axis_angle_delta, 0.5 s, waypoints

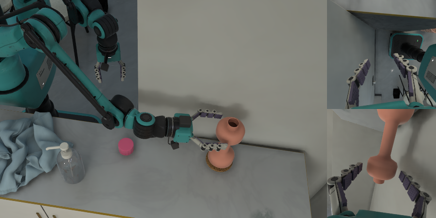R 858 -371 199, 98 15 -12, -16 99 0, 106. L 437 -132 114, 0 1 -100, -96 -26 0, 72. Camera 691 -1017 1156, -3 59 -81, 99 12 5

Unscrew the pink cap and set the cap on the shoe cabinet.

right position: -10.1 -1.5 2.5; rotation: -0.30 0.26 0.92 0.1
left position: 0.0 0.0 0.0; rotation: -0.14 -0.99 -0.09 0.1
